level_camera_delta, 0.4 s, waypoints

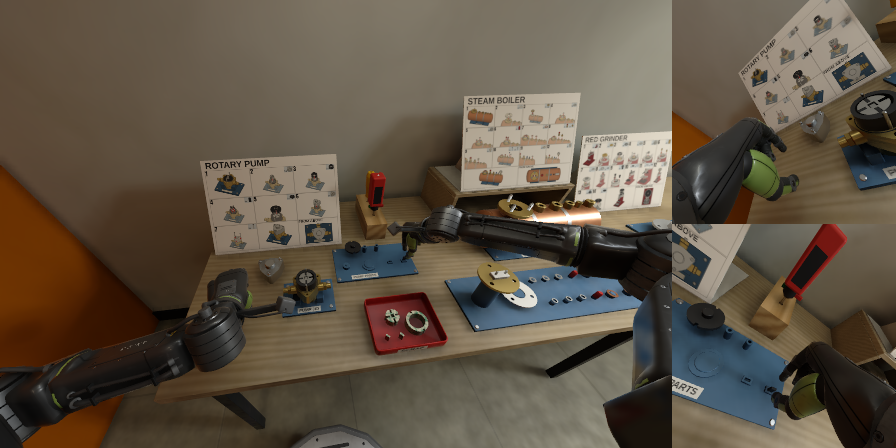R 216 507 469, 0 100 0, -2 0 100, 9, tips 15 30 124, 15 63 126, 7 44 74, -10 41 66, -21 39 59. L -213 473 298, -12 94 32, 33 34 -88, 23, tips 14 -20 125, 15 -74 125, 7 -44 74, -10 -40 66, -21 -39 60. Base. Head -8 40. Camera 561, 0 65 76, 100 0 0

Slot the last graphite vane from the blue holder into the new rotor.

R499520500500500500495t500505500i501495500m500500500r500500500l500500500 L500500500500500500499t500500500i500500500m500500500l500500500 B500500500
